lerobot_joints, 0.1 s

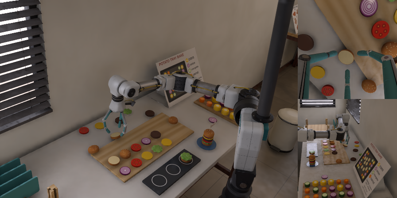R joints 90 22 -77 83 83 -99 -31, 685 -69 56, -1 0 -100, 0 100 0, 68, tips 0 -41 200, 34 20 200, -35 20 200. Torso joints 267. Base. Camera 253 1158 1113, 18 -82 -54, -96 -27 9
{"j1.pos": 89.5, "j2.pos": 22.3, "j3.pos": -77.3, "j4.pos": 83.0, "j5.pos": 82.7, "j6.pos": -99.3, "j7.pos": -30.7, "grip.pos": 39, "thumb_x.pos": 0.0, "thumb_y.pos": -40.7, "thumb_z.pos": 199.5, "index_x.pos": 34.3, "index_y.pos": 20.0, "index_z.pos": 199.7, "middle_x.pos": -34.6, "middle_y.pos": 20.3, "middle_z.pos": 199.9, "t1.pos": 266.7, "forward.pos": 0.0, "left.pos": 0.0, "turn_left.pos": 0.0}

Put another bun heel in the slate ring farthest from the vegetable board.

{"j1.pos": 89.4, "j2.pos": 18.7, "j3.pos": -75.2, "j4.pos": 70.1, "j5.pos": 88.5, "j6.pos": -101.6, "j7.pos": -38.8, "grip.pos": 39, "thumb_x.pos": 0.0, "thumb_y.pos": -40.3, "thumb_z.pos": 200.2, "index_x.pos": 34.6, "index_y.pos": 20.2, "index_z.pos": 199.8, "middle_x.pos": -34.4, "middle_y.pos": 20.7, "middle_z.pos": 199.9, "t1.pos": 266.7, "forward.pos": -0.1, "left.pos": -0.2, "turn_left.pos": 0.0}
